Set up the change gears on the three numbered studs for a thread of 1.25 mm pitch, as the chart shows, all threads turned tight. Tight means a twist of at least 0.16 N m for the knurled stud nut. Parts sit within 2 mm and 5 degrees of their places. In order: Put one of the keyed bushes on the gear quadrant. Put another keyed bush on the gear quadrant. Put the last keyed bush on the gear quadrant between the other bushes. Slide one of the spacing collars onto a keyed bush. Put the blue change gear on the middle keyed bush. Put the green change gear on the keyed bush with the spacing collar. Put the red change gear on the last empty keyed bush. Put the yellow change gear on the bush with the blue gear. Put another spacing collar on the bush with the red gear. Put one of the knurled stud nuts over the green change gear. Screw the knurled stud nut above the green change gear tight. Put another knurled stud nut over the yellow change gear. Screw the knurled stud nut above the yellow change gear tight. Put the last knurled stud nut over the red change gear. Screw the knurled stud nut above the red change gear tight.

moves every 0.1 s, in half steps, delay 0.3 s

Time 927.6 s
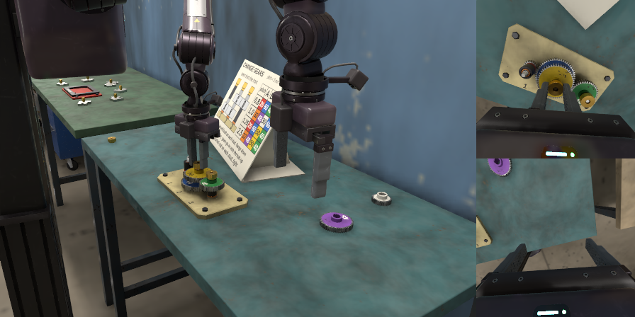C522 R523575404500600500538500408110e469473363 L473612503500600500579500439027e470488553

L498500503500460500500
L498498503500416500500
L496498502500394500500
L497500501498388499500
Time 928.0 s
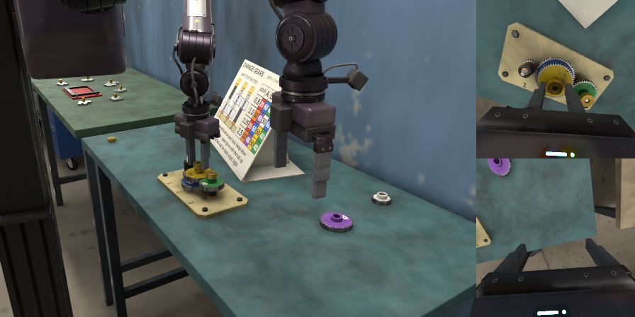C522 R523575404500600500538500408110e469473363 L473612502500600500582500443036e470488553

L497500501498386499500
L497500501500388500500
L497500501502388501500
L497498501500388500500
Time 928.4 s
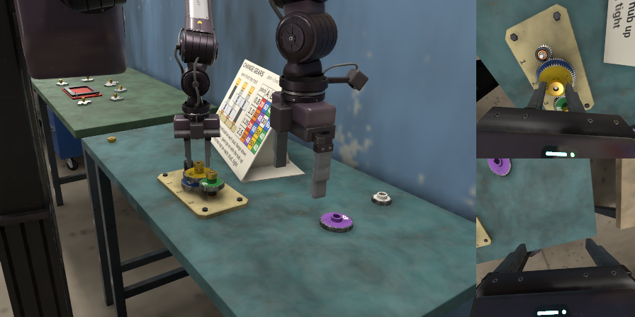C522 R523575404500600500538500408110e470473363 L473612502500600500598500521036e468495560

L497498501501388498500e492530514
L497500501501386498500
L497500501500386500500
L497500501500388500500
